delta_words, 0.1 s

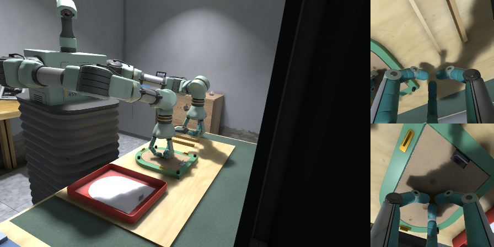R -58 410 831, 2 100 -5, -38 -4 -93, 12, tips 0 -15 132, 12 7 132, -12 7 132. L 75 359 974, 0 100 0, 43 0 91, 16, tips 0 16 133, 13 -8 132, -14 -8 133. Base. Camera 443, 2 30 96, 100 -8 0

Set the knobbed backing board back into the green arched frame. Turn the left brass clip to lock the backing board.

R right 0 tipaway 0 close 12t500502499i496498498m504499498 L right 0 close 1t500499500i500501500m500500500 B500500500
